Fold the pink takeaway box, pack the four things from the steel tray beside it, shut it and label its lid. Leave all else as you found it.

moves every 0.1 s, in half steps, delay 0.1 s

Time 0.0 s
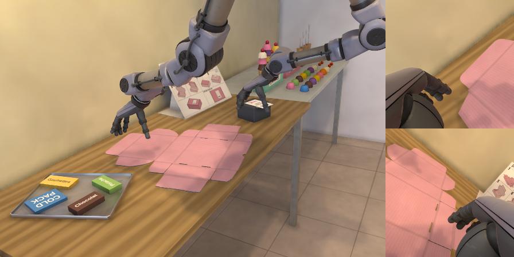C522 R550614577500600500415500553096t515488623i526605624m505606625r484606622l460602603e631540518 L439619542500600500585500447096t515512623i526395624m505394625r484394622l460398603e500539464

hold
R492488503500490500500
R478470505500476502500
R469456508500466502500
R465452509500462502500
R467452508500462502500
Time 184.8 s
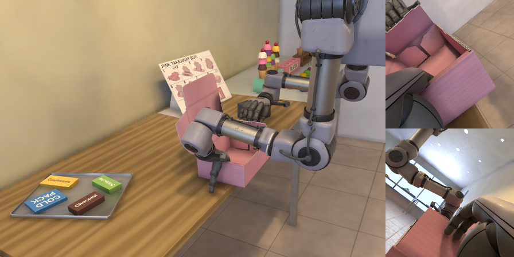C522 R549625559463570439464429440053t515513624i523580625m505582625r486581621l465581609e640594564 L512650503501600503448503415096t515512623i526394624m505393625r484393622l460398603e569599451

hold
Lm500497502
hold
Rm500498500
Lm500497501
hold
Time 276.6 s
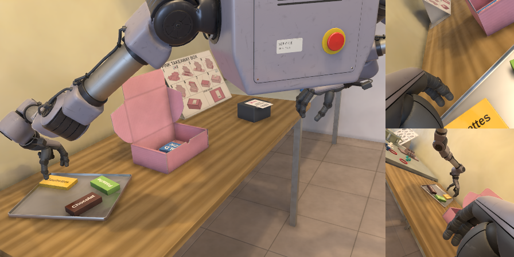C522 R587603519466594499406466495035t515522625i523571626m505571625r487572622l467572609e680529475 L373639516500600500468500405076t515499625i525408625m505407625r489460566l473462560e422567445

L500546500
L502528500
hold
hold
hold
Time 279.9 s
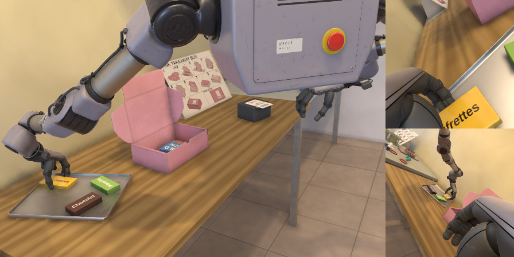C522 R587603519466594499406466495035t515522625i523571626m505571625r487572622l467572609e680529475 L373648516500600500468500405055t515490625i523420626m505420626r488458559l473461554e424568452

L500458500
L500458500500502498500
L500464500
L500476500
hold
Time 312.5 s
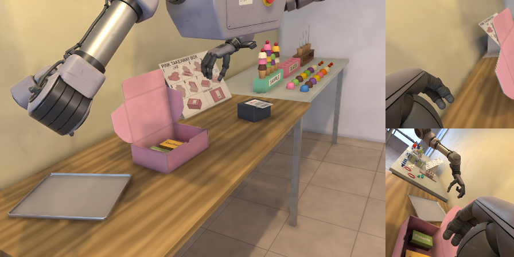C522 R515583587471594481422466448035t515522625i523571626m505571625r487572622l467572609e616508598 L395598514521593529522525406066t515494624i524413625m505413626r489460566l473462559e433549409

hold
hold
R498502498m500501500 L500500500
R494514497502494500500t500497500i500504500m500504500r500504500l499504500 L503504506503500496500t500501500i500499500m500499500
R487530494504490498500t500493500i501507500m500508500r499507500l498507500 L504508514507502489500
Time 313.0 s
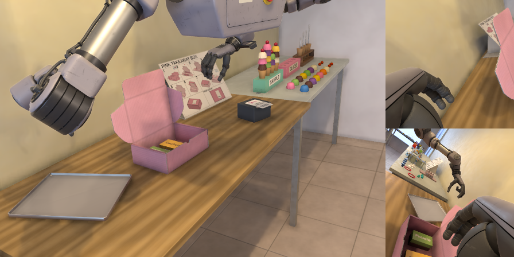C522 R515584587472594481422466448035t515522625i523571626m505572625r487572622l467572609e618516593 L395598514521593529522525406066t515494624i524413625m505413626r489460566l473462559e434550410

R481542492504490498500t500490500i501510500m500510500r499510500l498509500 L504510516506502487500
R481544494504488498500t500489500i501511500m500511500r499510500l498508501 L504510518506502487500
R479552493506484497500t500488500i501511500m500511500r499511500l498507501 L507512523508502485500
R474568489509480495500i501508500l499505500 L510518531511502478500
R466582484509478493500 L511520535515502474500
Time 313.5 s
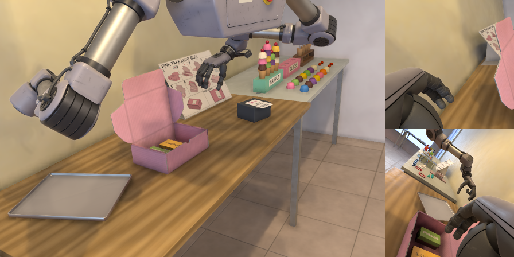C522 R511594586475595482427469439062t515509625i524585626m505585625r486585622l464585610e610549575 L397600519531589534524528407068t515495624i524412625m505412626r489460566l473462559e435555416

R461590483509474493500l499503499 L513522539516502472500
R461590483509472493500 L513524541516504472500
R461592483511472493500 L513524541516504472500
R462592485511476493500 L514524543516504472500
R466586490511484491500 L513524541516504472500
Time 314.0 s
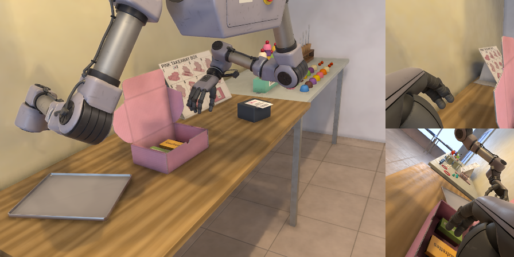C522 R502617582484597485442478422071t515504625i524590626m505589625r485589622l463588609e576576552 L401606529552572545529534411068t515495624i524412625m505412626r489460566l473462559e437565430

R476580499513492488500 L516526542516504472500
R481572509516500486500 L516526542516502472500
R483570512516508484500 L515522536513502476500
R484562514516510484500 L509512519506502487500
R487560512514510486500
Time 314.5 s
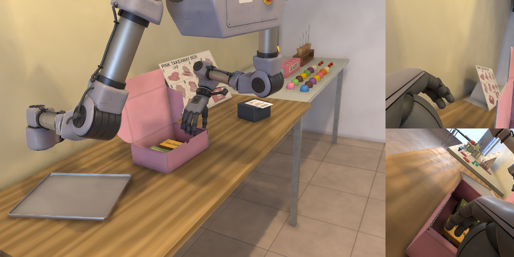C522 R495639583496600496443495418071t515504625i524590626m505589625r485589622l463589609e553580543 L405611540570549552536539415068t515495624i524412625m505412626r489460566l473462559e438571448

R493548507 L498500498500500500500
R499542504504502498500
R501536504
R500528500
R500522500
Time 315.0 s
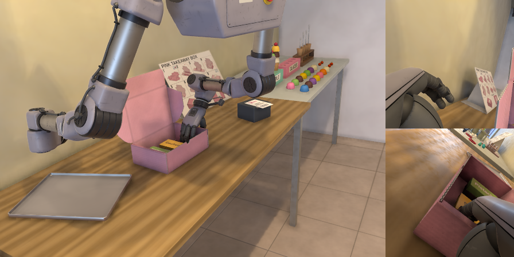C522 R494649584501600500441501419071t515504625i524590625m505589624r485589622l463589609e549580543 L406611541570548552536539415068t515495624i524412625m505412626r489460566l473462559e438571448

Rm500500501
hold
R500520498m500500502
hold
Ri500499501
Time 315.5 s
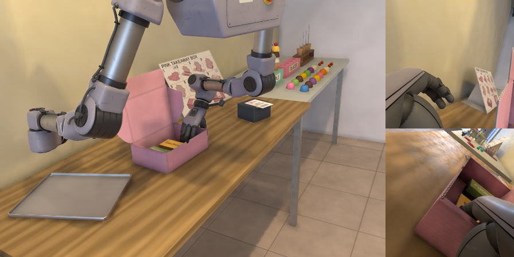C522 R494650584499600498442498419071t515504625i524590625m505590624r485589622l463589609e549579545 L406612541570548552536539415068t515495624i524412625m505412626r489460566l473462559e438571448

L497498494
hold
Rm500500502
Ri500499500 L498498498
Rm500501503
hold
Ri500499500 L509500511
L526502529
L537506540
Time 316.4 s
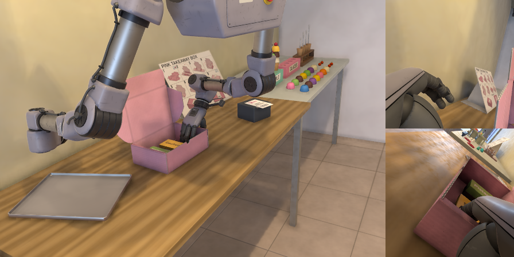C522 R494649584499600498442498418070t515504625i524589625m505589625r485589622l463589609e550580545 L406612541570548552536539415068t515495624i524412625m505412626r489460566l473462559e438571448

Rm500503503 L539506539
L537506538
L537506540
L524504527
L511500509
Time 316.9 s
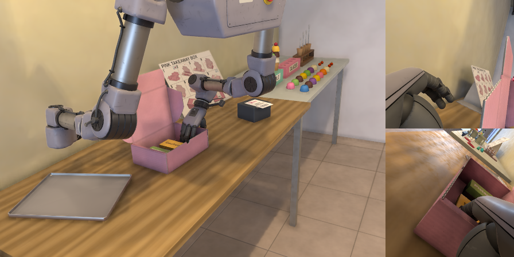C522 R494649584498600499442498419070t515504625i524589625m505589625r485589622l463589609e550580544 L416613551570548552536539415068t515495624i524412625m505412626r489460566l473462559e446575455

Rm500503504 L513498488
Ri500499501 L527500474
L536502469
L538502469
Rm500504503 L541504473
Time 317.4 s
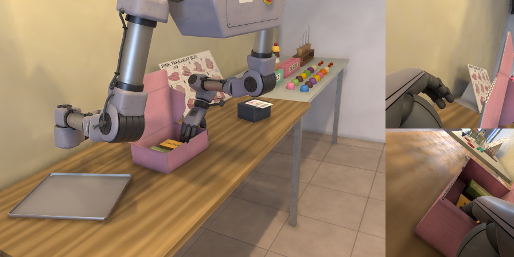C522 R494649584498600499442498418070t515504625i524589626m505589625r485589622l463589609e550580544 L422613549570549552536539415066t515493624i524412625m505412626r489460566l473462559e451576451

Rm500505503 L545510476
L546512484t503504501
L548512494
Ri500500499 L545504508t503506501
L543498523t503506500
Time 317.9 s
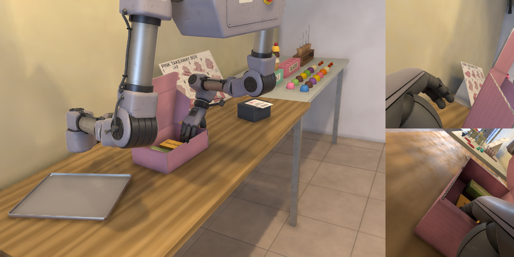C522 R494649584498600498442498418070t515504625i524589626m505589625r485589622l463589609e550580545 L433615545570549552536540415065t514492625i524412625m505412626r489460566l473462559e460577445

Rm500506503 L535490540
L529484551
L517486540
Rm500506503 L507492519t503499500
Rm500506503 L500498502t503497500
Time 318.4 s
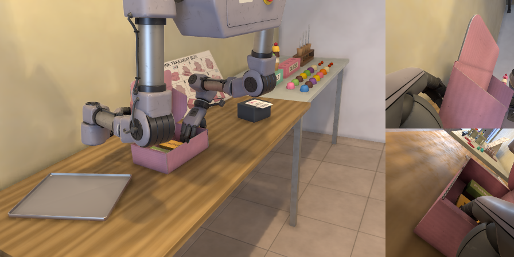C522 R494649584498600499442498418071t515504625i524589625m505590625r485589622l463589609e550580544 L442613554570548552535540415072t514499624i524412625m505412626r489460566l473462559e469579452

L498498498t503496500
L486500484t503496500
L467500466t503496500
L448500458t503496500
L439498468
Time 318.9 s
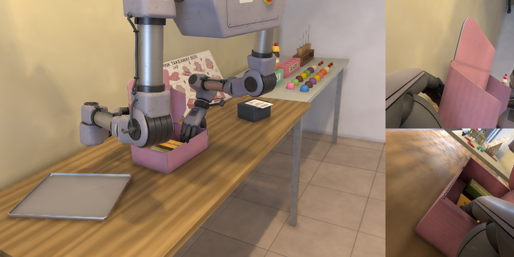C522 R494649584498600499442498419071t515504625i524589625m505590625r485589622l463589609e550580544 L439613551570548552535539415069t516496624i524412625m505412626r489460566l473462559e466579450

L434496486t500497500
L433498499t498499500
L452498504t498501500
Lt498501500
L496500499t499501500
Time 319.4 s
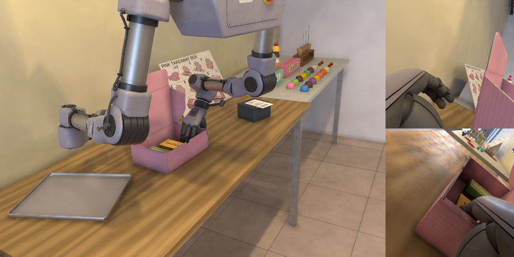C522 R494649584498600499442498419071t515504625i524589625m505590625r485589622l463589609e550580544 L424613548570548552536540415066t516493624i524412625m505412626r489460566l473462559e453576449

hold
Rm500506504
hold
Rm500507504
L500502498
Rm500507503
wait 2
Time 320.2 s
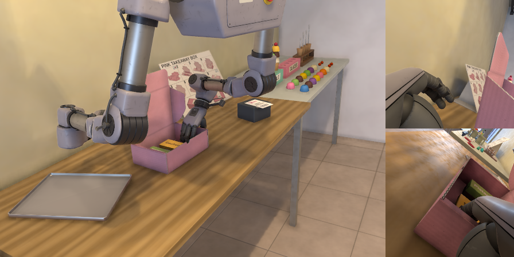C522 R494649584498600499442498419071t515504625i524589625m505590625r485589622l463589609e550580544 L424613548570548552536539415067t515494624i524412625m505412626r489460566l473462559e453576449

R499492496t500502500i500499500m500501501r500499500l500499500
R499460496t500504500i500496500m500499500r500495500l501496500
R499434494t500510500i499493500m500495498r501494500l501495500
R504424498502500498500t501517499i499490500m500493498r501494500l500498499
R511424494497496504500t500497500i500503500m500499500r500503500l499506499
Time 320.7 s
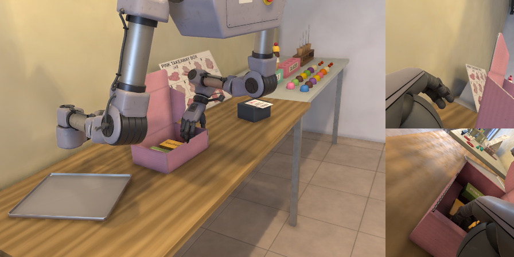C522 R494642584500600501441501419064t515508625i524585625m505589625r486585622l465582611e551580542 L424613548570548552536539415067t515494624i524412625m505412626r489460566l473462559e453576449

R517430492489494511500l499507498
R527432492482490516500l499503500
R536440499478488519500i500502500m500501500l500502500
R546456526484490514500
R556476557
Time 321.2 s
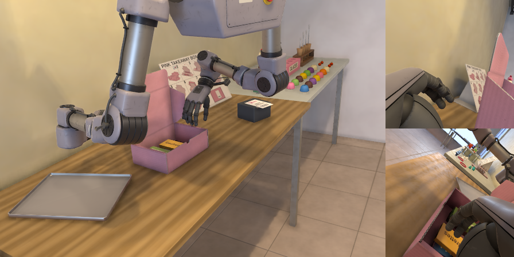C522 R499624582490599491447487416067t515506625i524588625m505588625r486588622l463587610e563579547 L424613548570548552536539415067t515494624i524412625m505412626r489460566l473462559e453576449

R560486577
R561488581
R549490570498502500500
R534492556494504501500
R513494541486510498500
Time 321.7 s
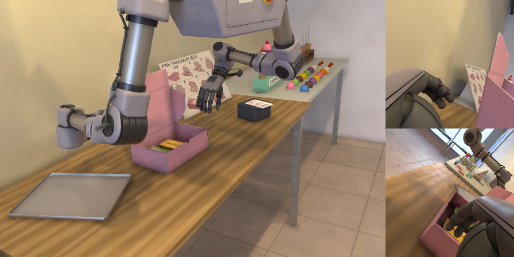C522 R513619599488598487449483416068t515505625i524588625m505588625r486588622l464587610e581570568 L424613548570548552536539415067t515494624i524412625m505412626r489460566l473462559e453576449

R499492536475518493500
R482492533471522492500
R469492526469522492500
R464494521469522492500
R466494519468522490500
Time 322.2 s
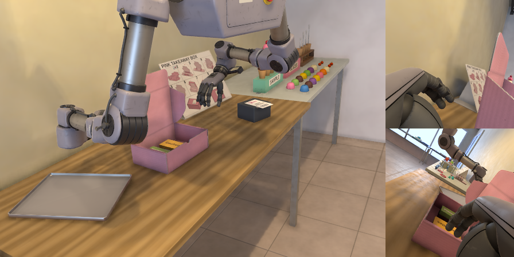C522 R511617608489594469436469430068t515505625i524588625m505588625r486588622l464587610e576567578 L424613548570548552536539415067t515494624i524412625m505412626r489460566l473462559e453576449

R468494516468522490500 L500500500
R468494516469522492500
R470496516471522492500
R470496516469522492500
R468496514469522492500
